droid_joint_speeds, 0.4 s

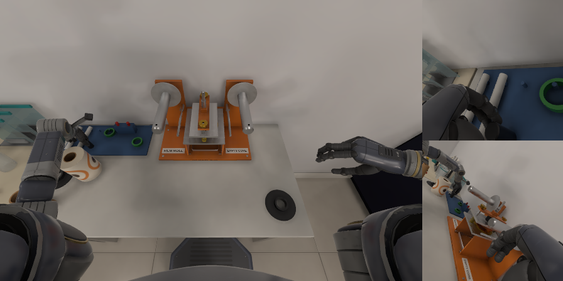R joints 97 38 -42 103 107 -113 -57, 313 -337 263, 24 41 -88, 44 77 47, 49, tips 15 15 125, 24 79 126, 6 79 125, -10 40 66, -21 39 59. L joints 65 54 -59 53 27 -55 29, 541 599 53, 0 0 -100, -71 -71 0, 19, tips 15 -29 124, 24 -63 125, 7 -64 125, -10 -40 65, -21 -39 59. Torso joints 579. Base. Head 0 54. Camera 105 0 670, 58 0 -81, 0 -100 0

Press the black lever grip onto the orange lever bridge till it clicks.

[0.00, 0.00, 0.00, 0.00, 0.00, 0.00, 0.00, 0.49, 0.000, 0.000, 0.000, 0.000, 0.000, 0.000, 0.000, 0.000, 0.000, 0.000, 0.000, 0.000, 0.000, 0.000, 0.000, 0.04, 0.05, 0.00, 0.12, 0.04, -0.12, 0.00, 0.97, 0.000, -0.003, -0.001, 0.000, 0.005, -0.001, -0.002, 0.002, 0.001, 0.000, 0.000, -0.007, 0.001, 0.000, -0.006, 0.000, 0.000, 0.000, 0.000, 0.00, 0.00]
